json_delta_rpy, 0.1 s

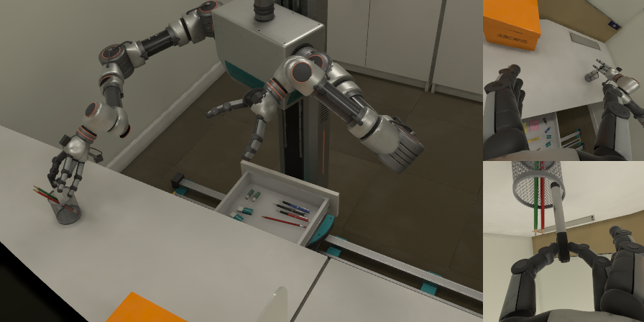R 824 -116 450, 83 -1 -55, 6 100 6, 10, tips 0 -15 144, 23 77 145, 0 13 146, -23 89 140. L 471 320 658, 83 -21 -51, 4 -90 43, 126, tips 0 76 145, 23 -74 147, 0 -74 147, -23 -74 147. Base. Camera 1109 1224 1563, -44 -60 -67, -75 65 -8

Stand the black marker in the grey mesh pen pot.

{"right": {"position": {"x": -0.2, "y": 0.2, "z": -13.1}, "grip": 0.00, "thumb": {"thumb_x": 0.0, "thumb_y": -4.9, "thumb_z": 3.0}, "middle": {"middle_x": 0.0, "middle_y": 7.1, "middle_z": 5.0}}}
